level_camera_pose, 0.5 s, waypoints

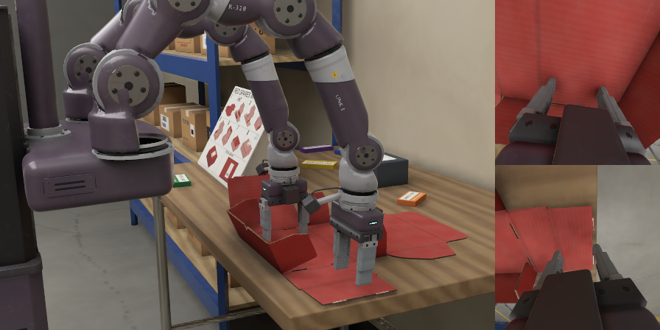R 175 448 1073, -6 100 5, 43 7 -90, 60. L 71 479 1380, 0 100 0, -93 0 -36, 81. Base. Camera 494, -1 23 97, 100 3 0
R544612518494600505543507410060 L518620595500600500407500464081 B500500500

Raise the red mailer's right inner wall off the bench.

R545620517495600504543506410060 L517623595499600500407499464081 B499499500
